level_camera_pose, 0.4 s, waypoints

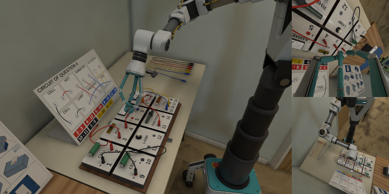R -80 541 636, -26 81 -53, -19 -58 -79, 20, tips 0 1 198, 23 14 199, 18 -10 178. Base. Camera 711, 0 60 80, 100 0 0
R480635409474581447481442421020t500500500i500500500m500500500 B500500500

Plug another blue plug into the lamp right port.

R501636447498590457440465428020i501500500m499500500
